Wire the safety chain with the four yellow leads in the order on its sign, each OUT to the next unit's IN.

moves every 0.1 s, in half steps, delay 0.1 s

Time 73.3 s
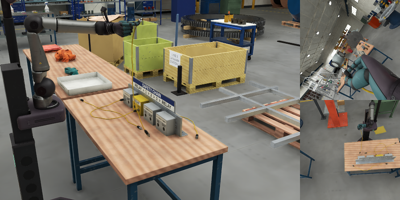C522 R481558666599487503503502400007t515531623i515561625m506545563r490543556l478541551e347558663

R433536624499464503500t503509498i502490497
R439544623498464505500
R443552622498464505500t502508498i501491498
R447558622497462508500
R450564619495464509500t502510498i501490497
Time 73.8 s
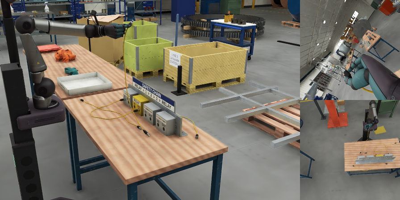C522 R469565691596488526526501403007t515531624i516561625m506545563r490543556l478541551e337559662

R452570618494464511500t502508498i501491497e492502497
R455576615494466511500t502510498i502489497
R458582611492468512500
R460590606491468515500
R464598600489470515500t502511497i501488496
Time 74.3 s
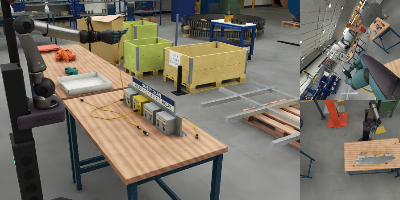C522 R459579714588495547547500412007t515531624i516561626m506545562r490543556l478541551e337559661

R466604595487474516500t502510497i501489496
R470612589485476517500
R474618583484478518500
R477622575482480519500
R479626570480484519500
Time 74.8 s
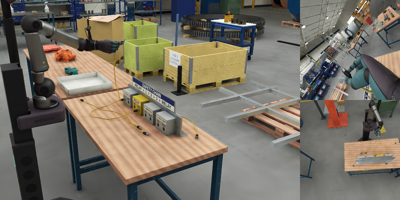C522 R453599734578509561562499421007t515531624i515561625m506545562r490543556l478541551e347558662

R482630564479484518500
R483632562477486518500
R484634561479486518500
R483632562479488518500
R484632561478488516500
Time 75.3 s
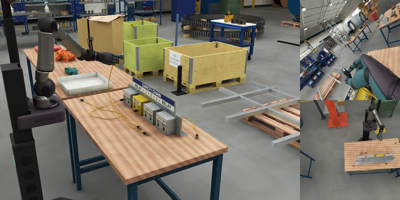C522 R449624747570526566570497428007t515531624i515561625m506545562r490543556l478541551e366559669

R484632559478488516500e617550572
R482634560479488513500e611558577
R481636558482490514500e604568582
R478638555484492513500
R476640551487492514500
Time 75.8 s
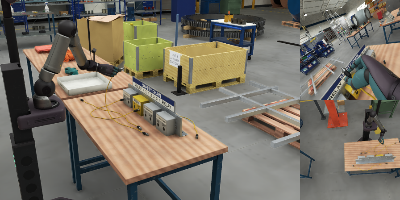C522 R446651759562542567575494434007t515531624i515561625m506545562r490543556l478541551e388568683

R473640548487494514500
R472640547487494514500
R472642547487494514500
R472642547487494514500
R475642548487494514500
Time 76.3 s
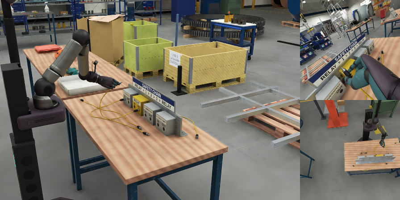C522 R441678769554553565578496438007t515531624i515561625m506545562r490543556l478541551e402584700

R479640548487494516500i502489497
R490634548485494517500
R503626549485494517500i502490497
R521606543484494518500t502512497i502487496
R533586538485494517500t502514496i502485495
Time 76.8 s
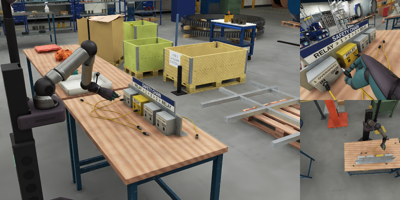C522 R438705779546564561581498441007t516531624i516562626m506545562r490543556l478541551e408603715

R536560528487494516500t502516495i502482494
R532538519490496513500t503518494i503480493
R524522511t503520493i504479492
R517512508495498504500t503518494i503481493
R510508504497498503500t502511497i501488496r499500499
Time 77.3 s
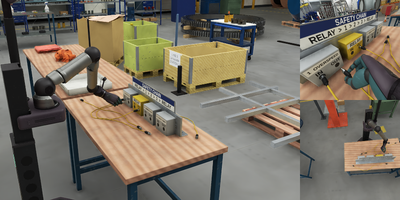C522 R443717784538573557583501444005t516532624i516560626m506545562r490543556l478541551e412612717

R507504501t503508498i501490497
hold
Rt502509498
hold
R499498498
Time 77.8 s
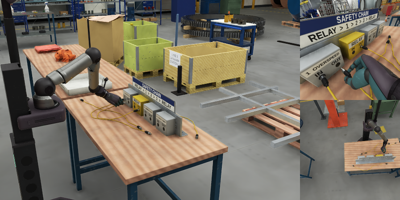C522 R445719785536575556583502444006t517531624i516561626m506545562r490543556l478541551e412613717

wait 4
R501498497
hold
hold
R509498501e508506494
R518496506
R525496509
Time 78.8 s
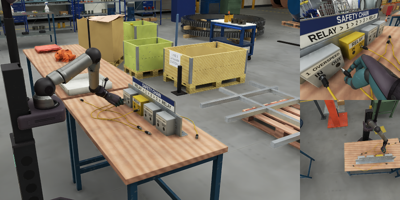C522 R446719786536575556583502444007t516531624i516561626m506545562r489543556l478541551e412613717

R529496512
R525498509
R520498507
R514498503
R510498502
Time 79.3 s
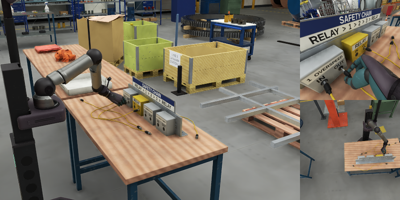C522 R450719788536575556583502444007t516531624i516561626m506545562r489543556l478541551e414614716

R507498501t500509497
hold
R504498500t501511497i501489496
Rt503513496i502486495
Rt503515495i502484494
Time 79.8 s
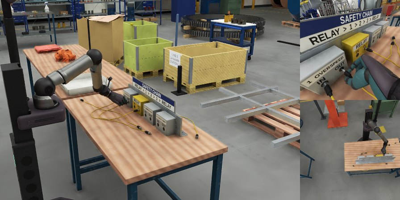C522 R452719788536575556583502444006t514531624i515560626m506545562r489543556l478541551e414615716

Rt504518494i503483493
Rt504520493i503481492
Rt504521492i504479491
hold
Rt504521493
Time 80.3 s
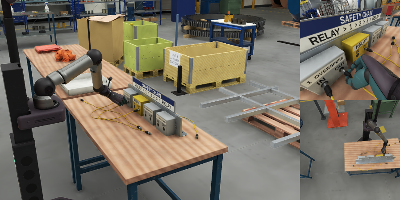C522 R452719788536575556583502444005t515532623i516560625m506545562r489543556l478541551e414615716

hold
hold
R498496505502510499500t504523491i503477490
R495494509502520499500t505524491i504476490
R496494510502522499500i502475489
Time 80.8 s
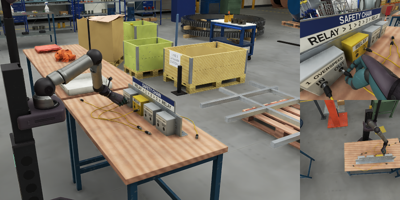C522 R452719788537575555582502442005t515533623i519560625m506545562r489543556l478541551e414615716

R498496512
R507496510
R515496515500502500500
R522496521
R525496524
